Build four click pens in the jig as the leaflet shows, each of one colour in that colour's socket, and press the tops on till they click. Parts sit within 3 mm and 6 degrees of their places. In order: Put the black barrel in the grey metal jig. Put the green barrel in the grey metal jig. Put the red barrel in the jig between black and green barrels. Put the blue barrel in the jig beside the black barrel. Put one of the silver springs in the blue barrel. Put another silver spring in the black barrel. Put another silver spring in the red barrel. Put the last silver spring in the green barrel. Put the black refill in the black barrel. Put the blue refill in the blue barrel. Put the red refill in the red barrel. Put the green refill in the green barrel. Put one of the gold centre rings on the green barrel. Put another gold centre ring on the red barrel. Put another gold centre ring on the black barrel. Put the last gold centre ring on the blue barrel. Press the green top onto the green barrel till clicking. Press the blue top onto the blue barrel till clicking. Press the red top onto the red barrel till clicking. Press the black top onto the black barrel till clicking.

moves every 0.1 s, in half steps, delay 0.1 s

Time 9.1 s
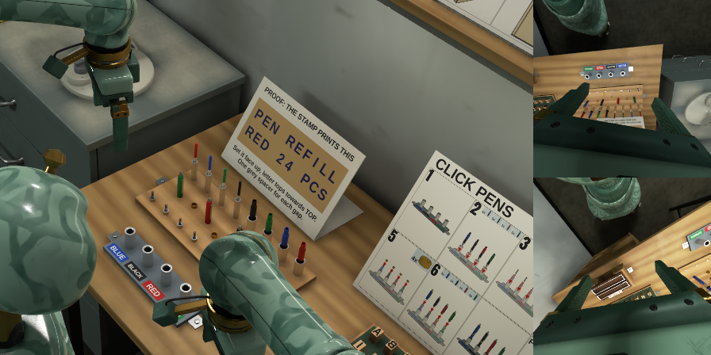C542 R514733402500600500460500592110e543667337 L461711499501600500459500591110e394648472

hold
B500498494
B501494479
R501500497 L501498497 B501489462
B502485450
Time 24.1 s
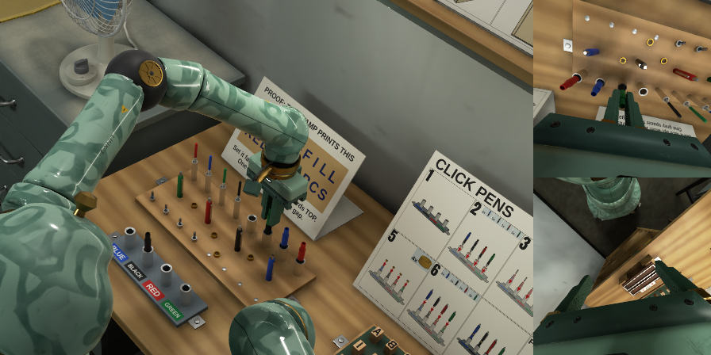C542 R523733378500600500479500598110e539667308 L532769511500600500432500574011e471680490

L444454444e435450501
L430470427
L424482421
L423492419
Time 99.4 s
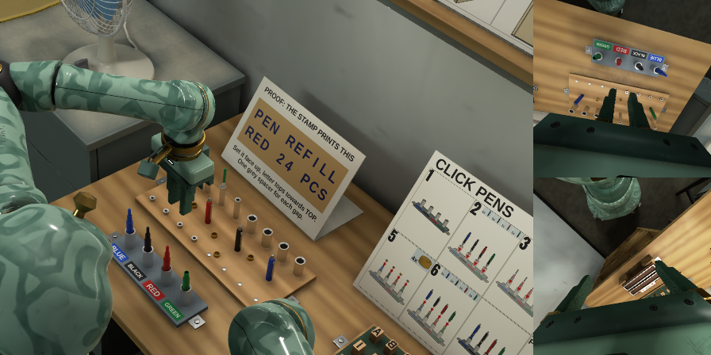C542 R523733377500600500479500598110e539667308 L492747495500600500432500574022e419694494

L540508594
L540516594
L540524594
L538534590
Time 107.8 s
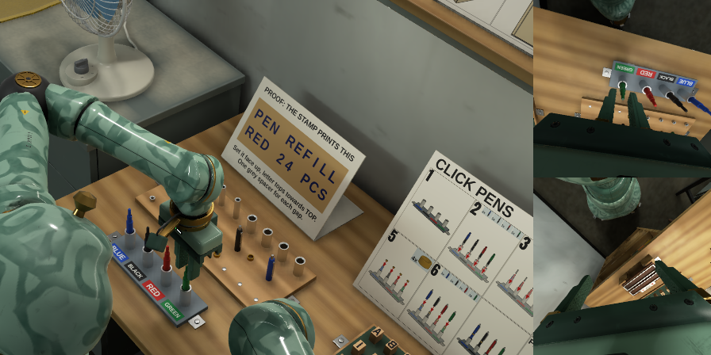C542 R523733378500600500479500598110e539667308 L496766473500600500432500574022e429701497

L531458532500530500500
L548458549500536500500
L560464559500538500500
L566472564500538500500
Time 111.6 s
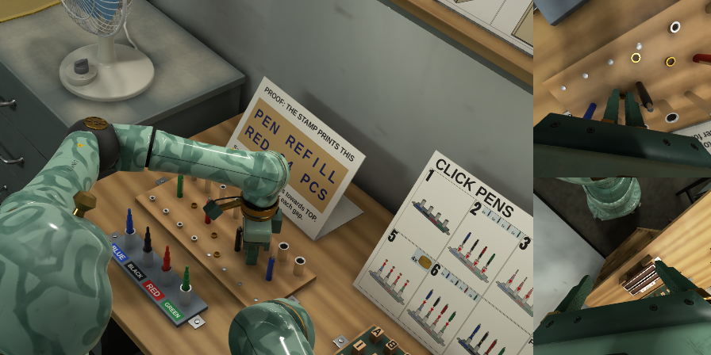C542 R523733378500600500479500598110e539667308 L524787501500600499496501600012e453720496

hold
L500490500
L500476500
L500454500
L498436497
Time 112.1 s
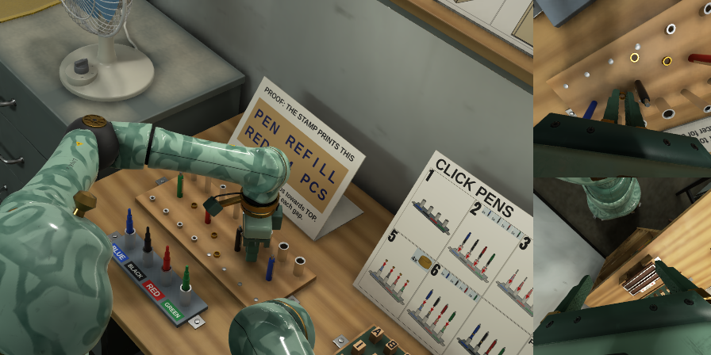C542 R523733378500600500479500598110e539667308 L524784501500600499496501600012e453719497

L488422489
L477414477501500502500
L460422459
L445436445
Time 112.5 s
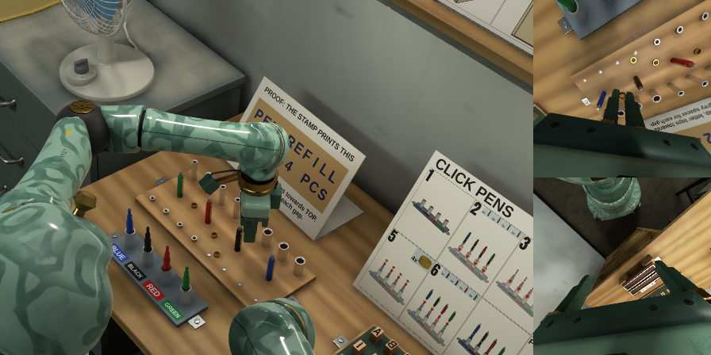C542 R523733378500600500479500598110e539667308 L521767498500600500496500600012e449713498

L434454436
L429466432
L429480428
L430490429
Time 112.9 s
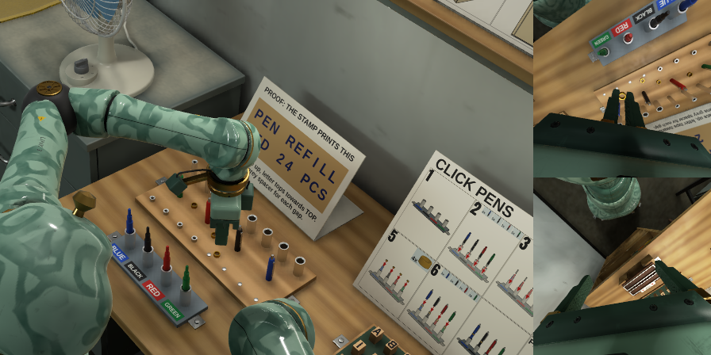C542 R523733378500600500479500598110e539667308 L509759486500600501496499600012e438705499

L442504443
L458514456
L476520475
L492520491
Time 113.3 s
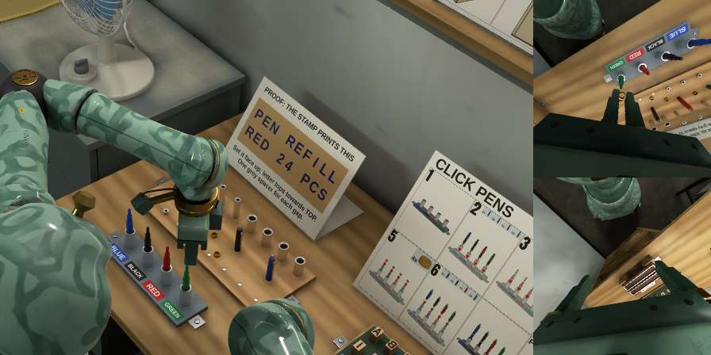C542 R523733378500600500479500598110e539667308 L497759473500600500496500600012e429700497

L499512498499500498500
L500504500
hold
hold
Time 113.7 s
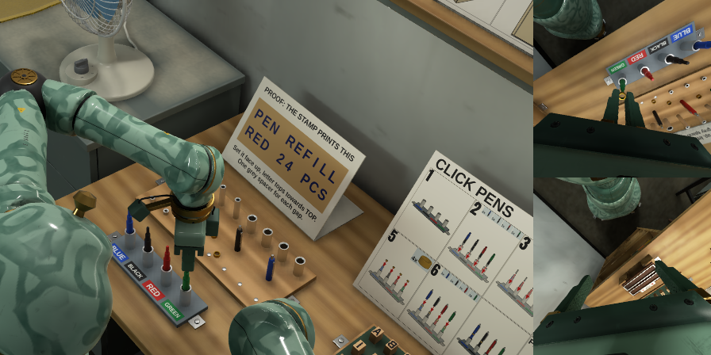C542 R523733378500600500479500598110e539667308 L496762473500600500496500600012e428699497

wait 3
L498512501
L498526501
L500524500
L500514500
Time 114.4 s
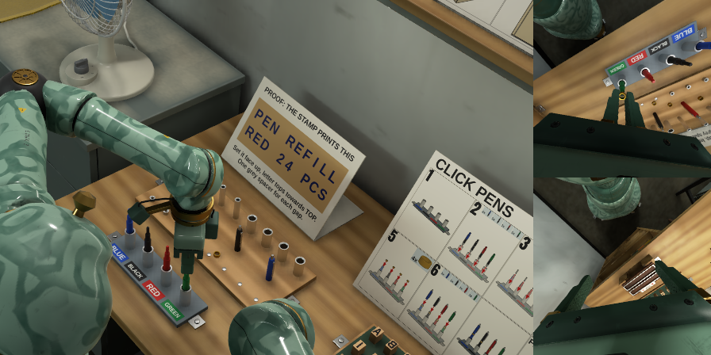C542 R523733378500600500479500598110e539667308 L496765473500600500496500600012e428700497

L499510498
L499508498
L499506498
L500504500
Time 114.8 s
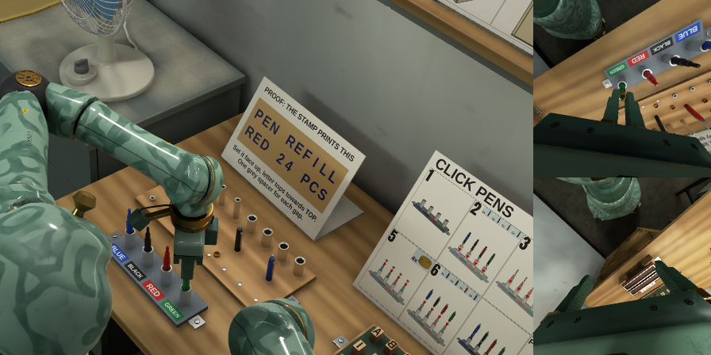C542 R523733378500600500479500598110e539667308 L496767473500600500496500600012e429700497

hold
hold
hold
L500506500
L499512498
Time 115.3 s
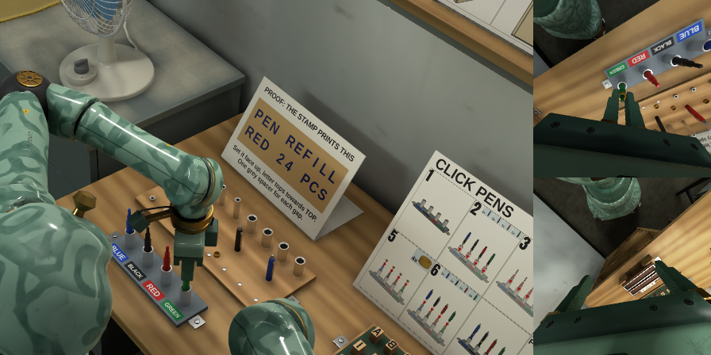C542 R523733378500600500479500598110e539667308 L496768473500600500496500600012e429700497

L499512498
L499510498500500500510
hold
hold
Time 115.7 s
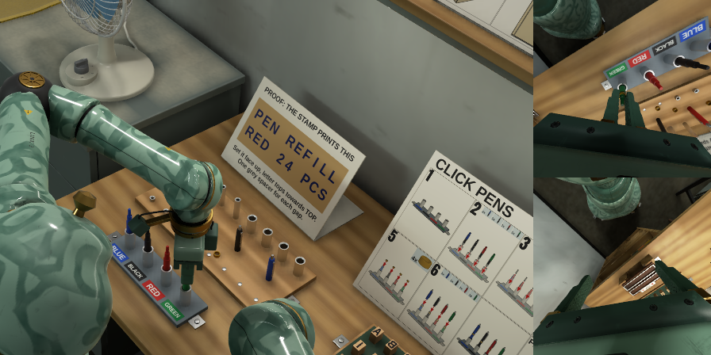C542 R523733378500600500479500598110e539667308 L496771473500600500496500600020e429701497

hold
hold
hold
L498484501
L498466501
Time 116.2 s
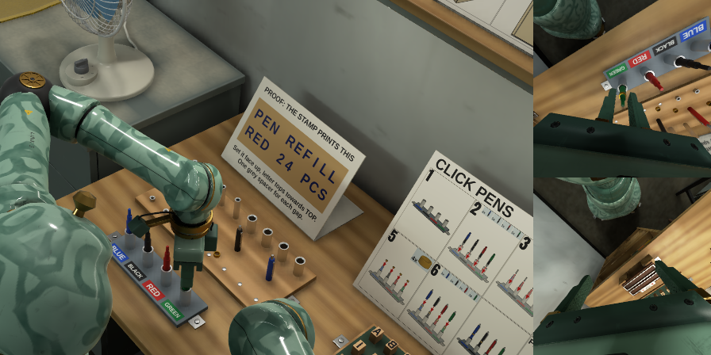C542 R523733378500600500479500598110e539667308 L496771473500600500496500600022e429701497

L502444503500498500500
L508430512500496500500
L517430535500496500500
L527446557501496502500
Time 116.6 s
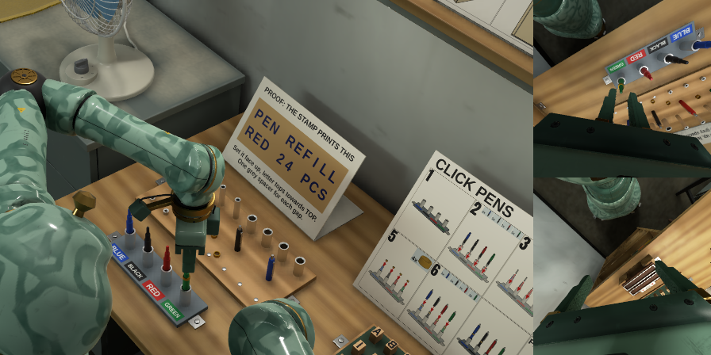C542 R523733377500600500479500598110e539667308 L497760474500600500495500600022e428699497

L535484573501496502500
L540522579500496500500
L535554573500496500500
L530572565502496499500
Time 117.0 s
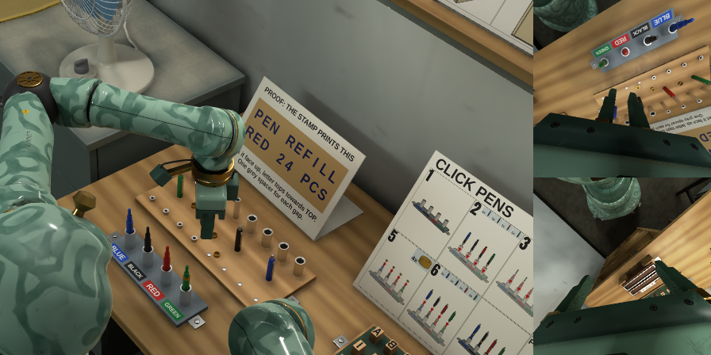C542 R523733378500600500479500598110e539667308 L504756489500600499492501600022e432701498

L523584552502496499500
L517588539502496499500
L510580525502496499500
L505566511
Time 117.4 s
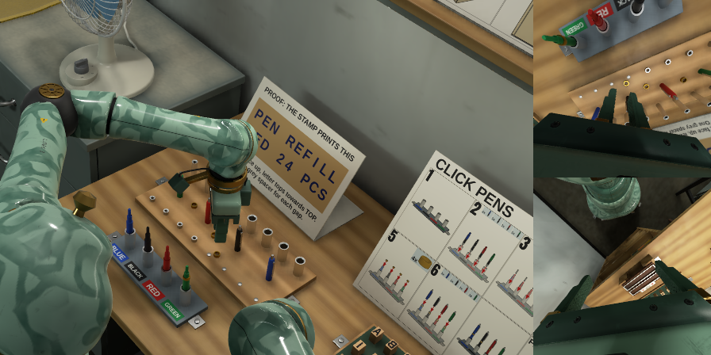C542 R523733378500600500479500598110e539667308 L509772500500600499488501599022e438707498

L501544504502498499500
L500528500
hold
L499504498
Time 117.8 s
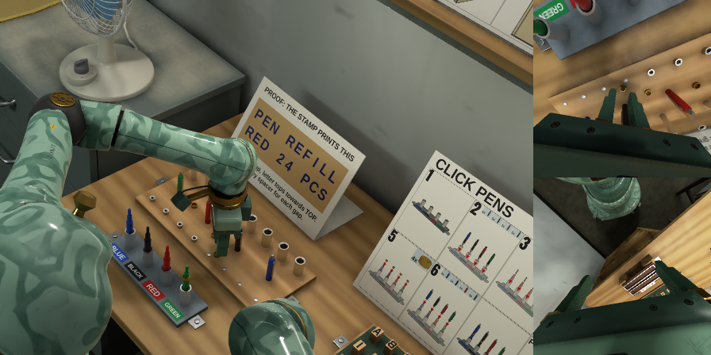C542 R523733378500600500479500598110e539667308 L510782502500600499487500599022e440711498

hold
hold
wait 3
L498508501
L498518501
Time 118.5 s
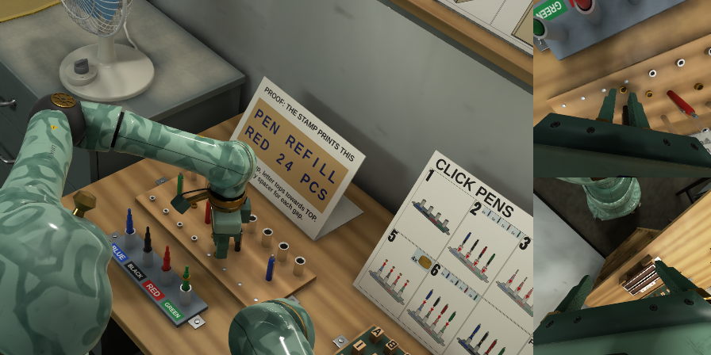C542 R523733378500600500479500598110e539667308 L510784502500600500487500599022e440711498

L498518501
L500512500
hold
hold
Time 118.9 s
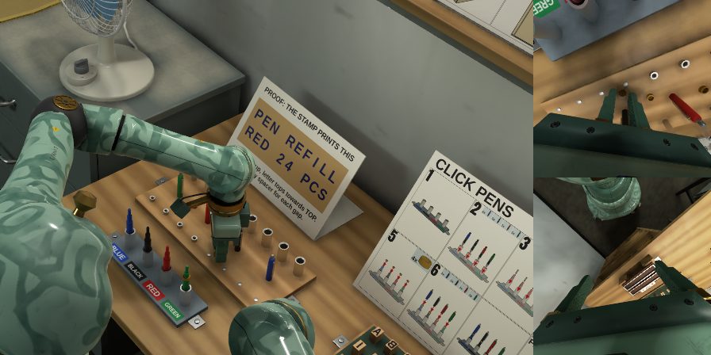C542 R523733378500600500479500598110e539667308 L510787502500600500487500599022e440712498

L499500498500500500487
hold
hold
hold
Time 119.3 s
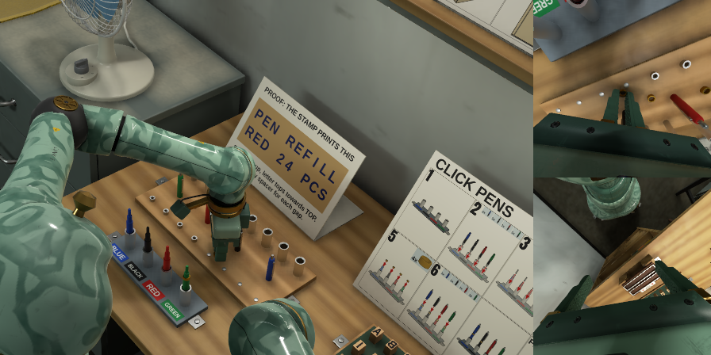C542 R523733378500600500479500598110e539667308 L510787502500600500487500599012e440712498

L498498501500500500497
L498498501500500500497
L500500500500500500505
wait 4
L499490498
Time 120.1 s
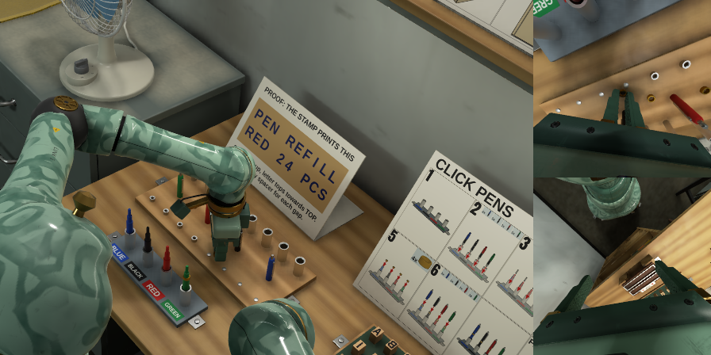C542 R523733378500600500479500598110e539667308 L510787502500600500487500599012e440712498

L499476498
L496460498
L490446492
L478432481
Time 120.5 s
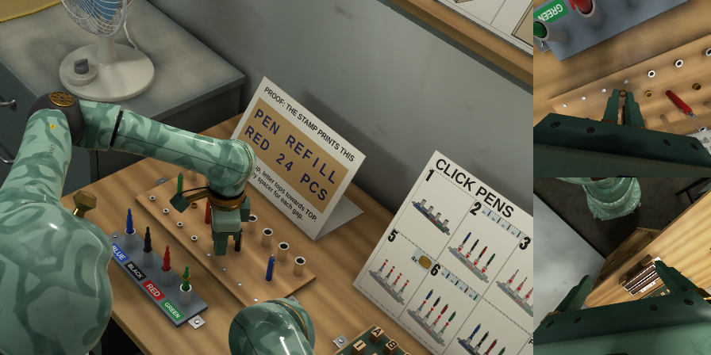C542 R523733378500600500479500598110e539667308 L509781502500600500487500599012e439710498

L465424471
L454428461
L447436454e446458491
L441446449e442464486
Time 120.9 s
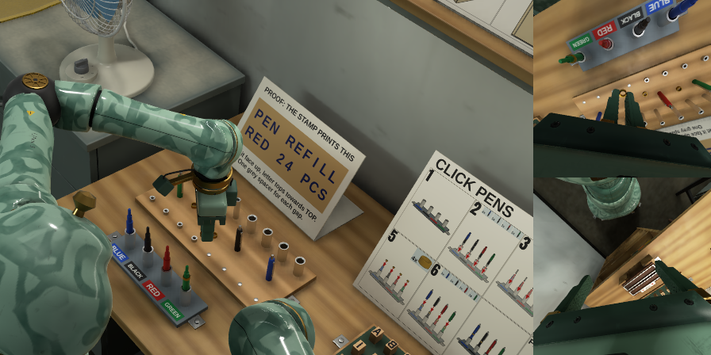C542 R523733378500600500479500598110e539667308 L503768496500600500487500599012e431701498

L438456448e444462482
L444476454
L459496465
L476510480
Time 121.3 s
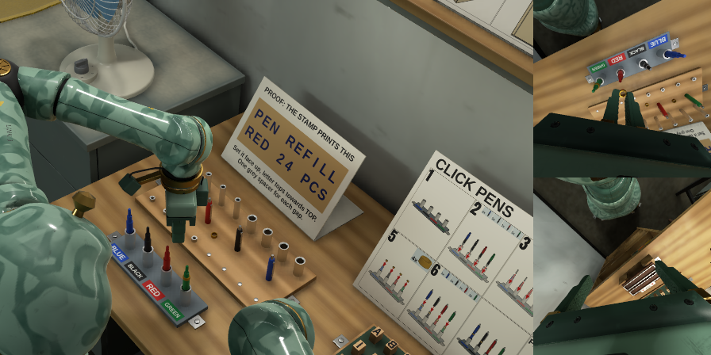C542 R523733377500600500479500598110e539667308 L490759485500600500487500599012e419693494

L493516493
L499512498
hold
hold
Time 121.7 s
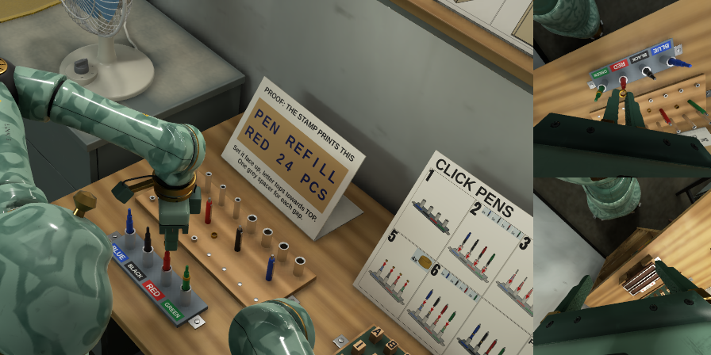C542 R523733378500600500479500598110e539667308 L488761483500600500487500599012e418692494

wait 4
L499502503
L501506504
L499516503
L500522500
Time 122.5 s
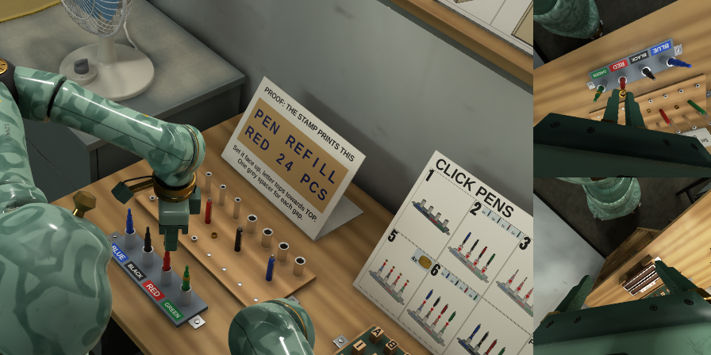C542 R523733378500600500479500598110e539667308 L488762484500600500487500599012e418692494

L499520498
L500514500
L500508500
L500506500
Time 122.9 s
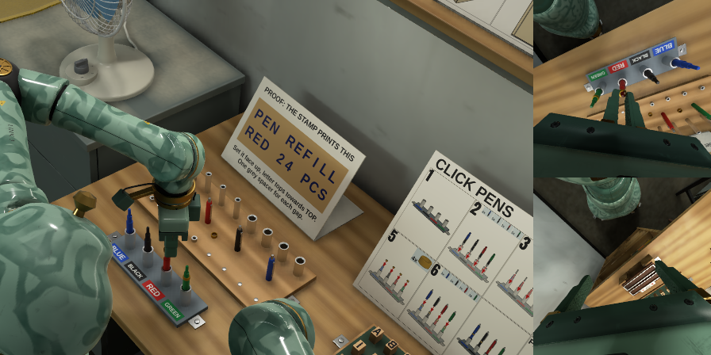C542 R523733378500600500479500598110e539667308 L488766484500600500487500599012e419693494

L499506498
L499506498
hold
hold
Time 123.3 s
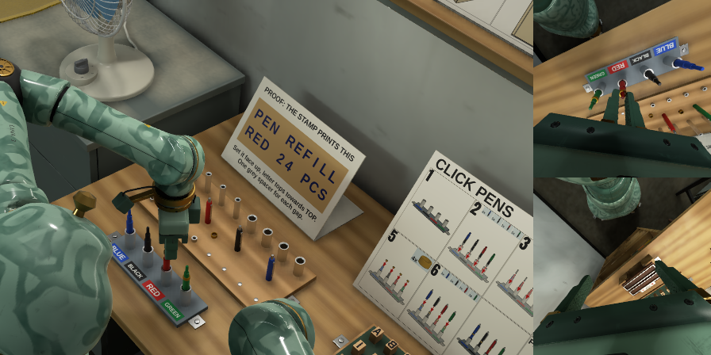C542 R523733378500600500479500598110e539667308 L488768484500600500487500599012e419693494

hold
L500506500
L499512498
L499512498
L499508498500500500510
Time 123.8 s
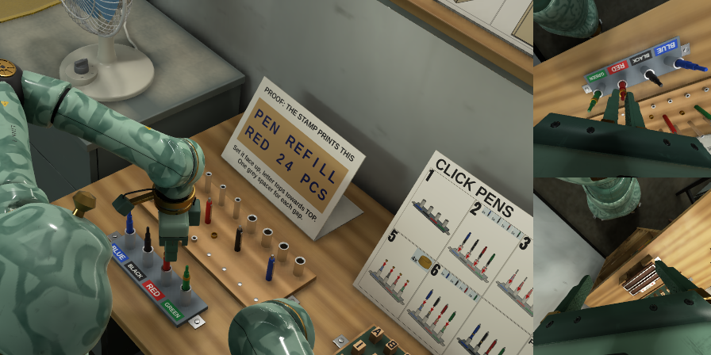C542 R523733378500600500479500598110e539667308 L488769484500600500487500599012e419694494

L500504500
hold
hold
hold
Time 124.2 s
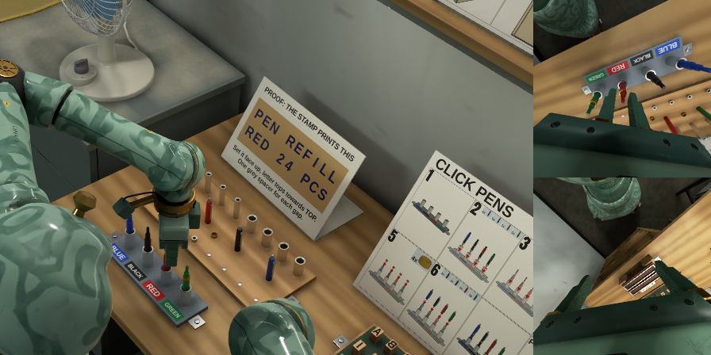C542 R523733378500600500479500598110e539667308 L488771484500600500487500599022e420694495

hold
L499484498
L500466500502498499500
L502452506502484499500
L506444513500470500500
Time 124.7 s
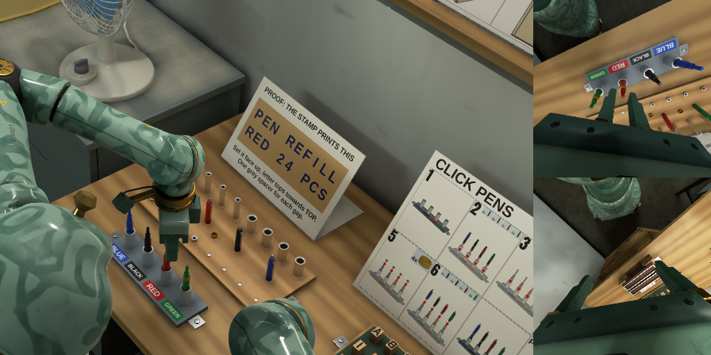C542 R523733378500600500479500598110e539667308 L488766484500600500485500599022e419693494

L518446529500464500500
L530458547500464500500e520516508
L539480561500464500500
L542502568500464500500
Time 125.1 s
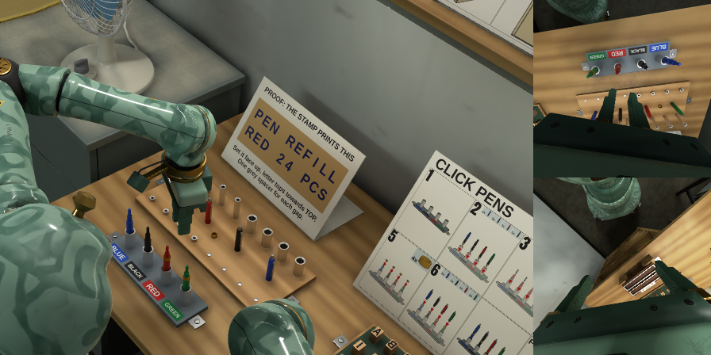C542 R523733377500600500479500598110e539667308 L493756492500600500460500592022e420693494

L541524567501464502500
L537538562502464499500
L533550555502464499500
L530558550502464499500
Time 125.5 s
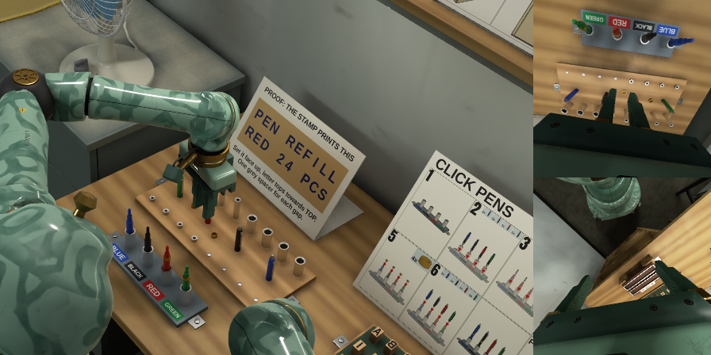C542 R523733378500600500479500598110e539667308 L501762506500600499437500577022e429699497

L524568539502464499500
L518572529503464501500
L511564516503462501500
L506552508502466499500
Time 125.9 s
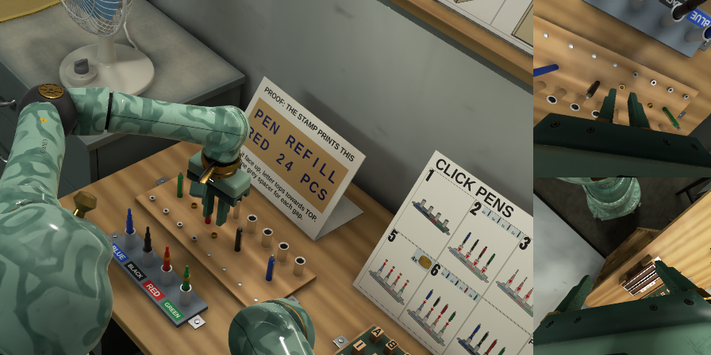C542 R523733378500600500479500598110e539667308 L506776513499600499418500557022e436707498

L501538504502480499500
L498526501502492499500
L499512498
hold
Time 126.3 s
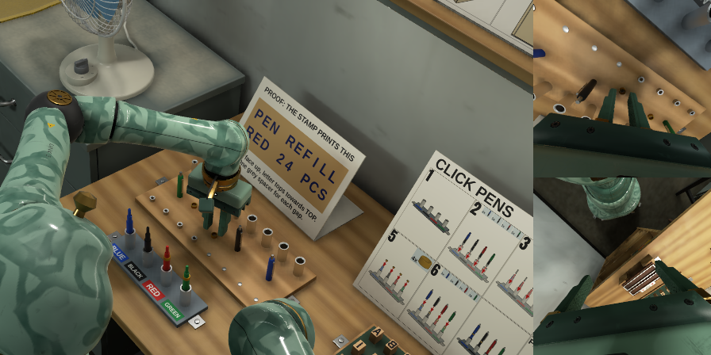C542 R523733378500600500479500598110e539667308 L507783514500600500411500546022e439710498

hold
hold
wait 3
L498510501
L498518501
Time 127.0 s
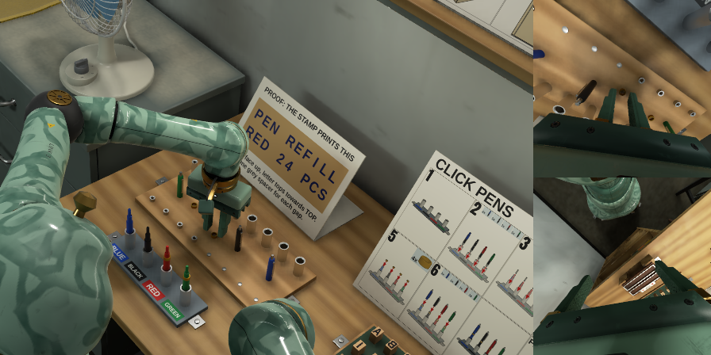C542 R523733378500600500479500598110e539667308 L507784514500600500411500546022e438710498

L500518500
L500512500
L499506498
hold
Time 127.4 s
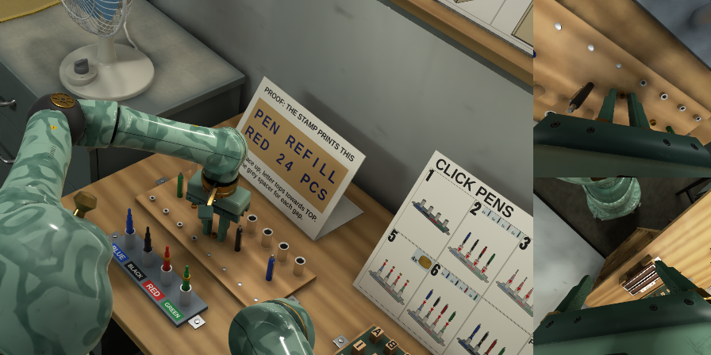C542 R523733378500600500479500598110e539667308 L507787514500600500411500546022e439711498

hold
L500500500500500500487
hold
hold
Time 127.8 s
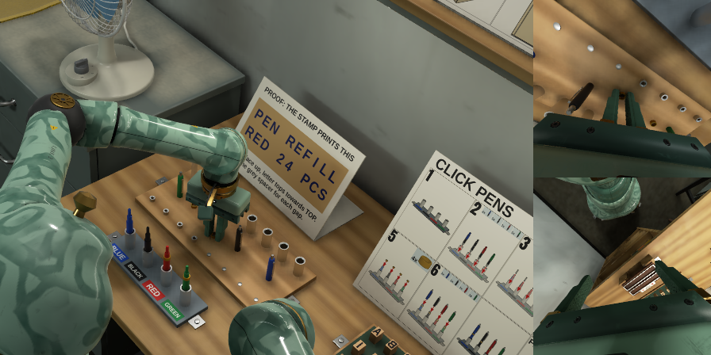C542 R523733378500600500479500598110e539667308 L507787514500600500411500546012e439711498

hold
L499498498500500500497
L499498498500500500497
L500498500500500500504
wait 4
L499490498
L497478499
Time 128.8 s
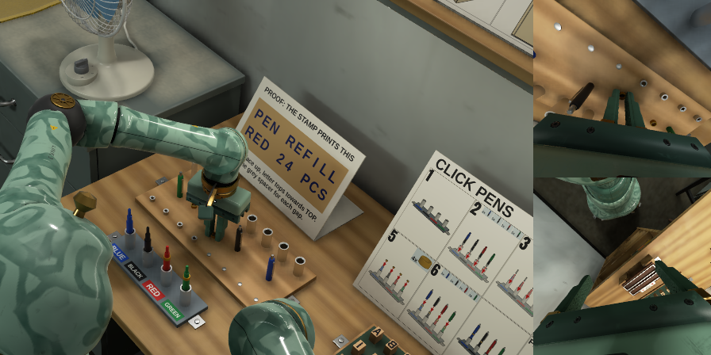C542 R523733378500600500479500598110e539667308 L507787514500600500411500546012e439711498

L492458496
L486440490
L468426478
L450424466
